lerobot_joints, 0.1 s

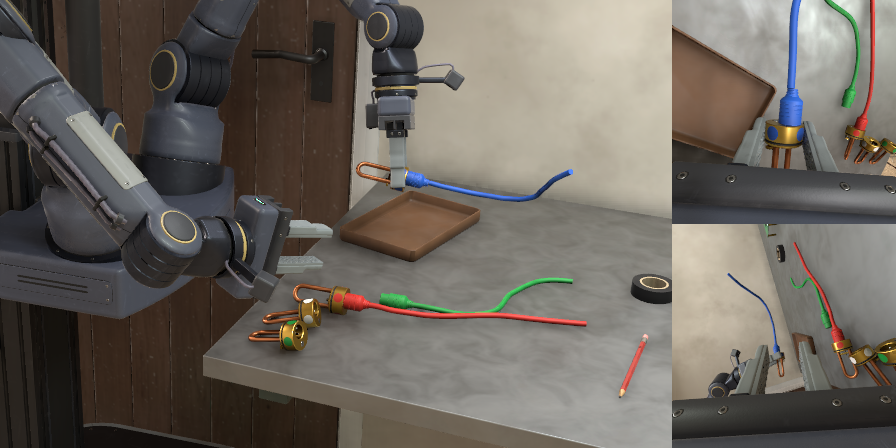R joints 81 31 44 100 43 67 -30, 448 -346 977, 54 81 -25, -21 -16 -96, 31. L joints -29 31 -5 98 -5 44 35, 475 3 946, 16 -29 -95, 12 -94 31, 37. Torso joints 458. Camera 780 -1534 1527, -23 89 -39, 96 27 4
{"right_j1.pos": 80.6, "right_j2.pos": 30.5, "right_j3.pos": 44.4, "right_j4.pos": 99.7, "right_j5.pos": 42.7, "right_j6.pos": 66.6, "right_j7.pos": -30.1, "right_grip.pos": 29, "left_j1.pos": -29.0, "left_j2.pos": 31.1, "left_j3.pos": -5.4, "left_j4.pos": 97.7, "left_j5.pos": -5.5, "left_j6.pos": 44.3, "left_j7.pos": 34.7, "left_grip.pos": 34, "t1.pos": 458.2}

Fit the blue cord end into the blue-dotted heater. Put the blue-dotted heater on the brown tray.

{"right_j1.pos": 80.6, "right_j2.pos": 30.5, "right_j3.pos": 44.3, "right_j4.pos": 99.7, "right_j5.pos": 42.7, "right_j6.pos": 66.6, "right_j7.pos": -30.1, "right_grip.pos": 29, "left_j1.pos": -30.9, "left_j2.pos": 28.4, "left_j3.pos": -11.5, "left_j4.pos": 100.6, "left_j5.pos": -11.8, "left_j6.pos": 44.7, "left_j7.pos": 39.2, "left_grip.pos": 0, "t1.pos": 458.2}
